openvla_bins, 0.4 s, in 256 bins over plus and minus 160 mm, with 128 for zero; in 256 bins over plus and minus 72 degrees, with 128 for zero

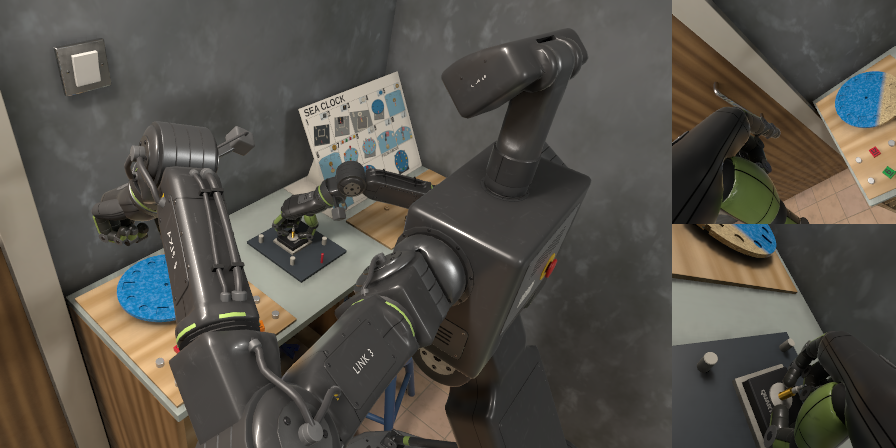R -107 33 1320, -20 74 64, -98 -18 -10, 11, tips 17 28 107, 17 64 109, 6 44 65, -10 41 58, -22 41 52. L -246 35 710, -9 79 61, 77 44 -45, 72, tips 15 12 123, 15 -105 124, 7 -44 75, -10 -40 67, -22 -38 61. Base. Camera 864, 9 -79 -61

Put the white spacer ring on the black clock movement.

128 127 128 128 128 128 51 127 120 130 126 138 130 128 128 128 128 128 129 128 128 128 128 128 128 128 128 128 167 128 125 129 128 131 129 128 128 128 128 128 128 129 127 127 128 128 128
